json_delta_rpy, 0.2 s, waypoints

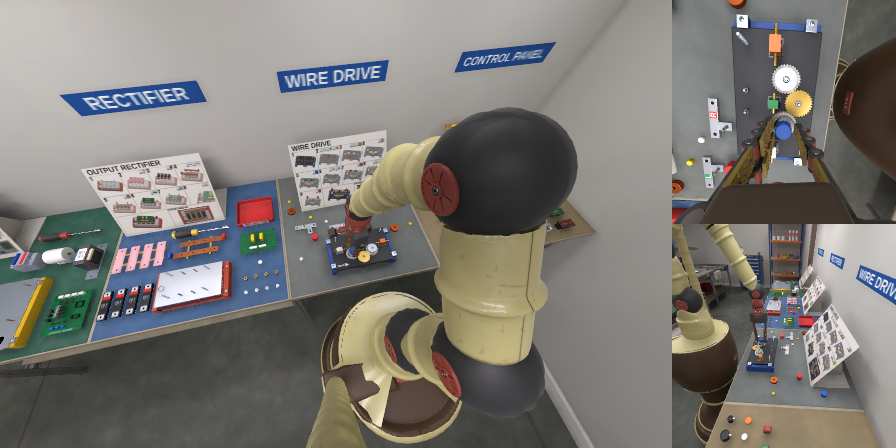R 369 31 952, 0 0 -100, -100 -8 0, 32. Base. Camera 40 176 1730, 50 -12 -86, -23 -97 0

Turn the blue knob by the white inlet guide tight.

{"arm": {"position": {"x": 0.1, "y": 0.5, "z": -0.5}, "rotation": {"roll": 0.0, "pitch": 0.1, "yaw": 26.5}}, "base": {"forward": 0.3, "left": -0.4, "turn_left": 0.0}}
